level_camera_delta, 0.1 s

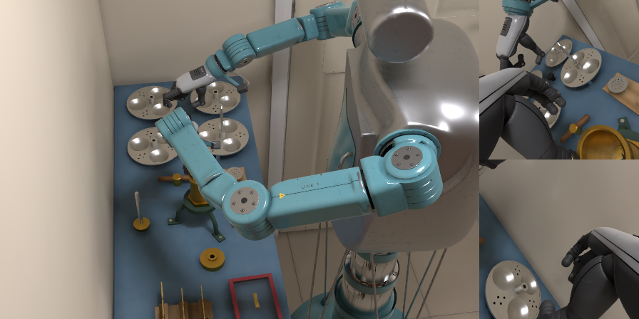R -158 1234 1394, -34 94 5, -89 -31 -35, 35, tips 16 12 111, 15 81 112, 6 43 74. L -121 1213 1186, 0 100 -1, -1 -1 -100, 61, tips 8 -6 123, 24 -82 125, 6 -81 125. Base. Camera 1386, 0 72 70, 100 0 0

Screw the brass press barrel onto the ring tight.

R501500500t500500500i500500500m500500500 L523500510501494500494t506493501i500500500m500500500 B500500500
